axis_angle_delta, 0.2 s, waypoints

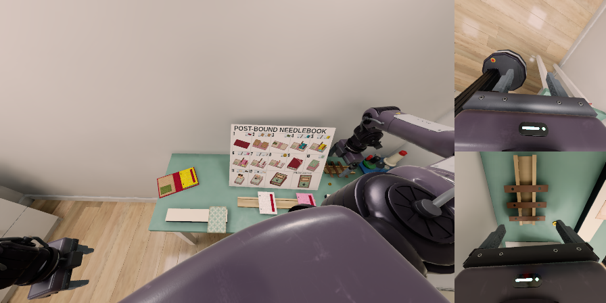R 225 -693 871, 0 1 -100, -90 43 0, 108. L 331 328 919, 0 0 -100, 99 -15 0, 70. Base. Head -29 52. Camera 120 -38 1484, 54 -30 -79, -48 -88 0

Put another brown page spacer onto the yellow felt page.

right position: 1.3 -0.9 -0.7; rotation: -0.17 -0.03 -0.98 3.6
left position: -0.1 0.0 0.0; rotation: -0.03 0.24 0.97 0.4; gripper: 6.9
base: 0.0 0.0 0.0
head: 0.1 0.0
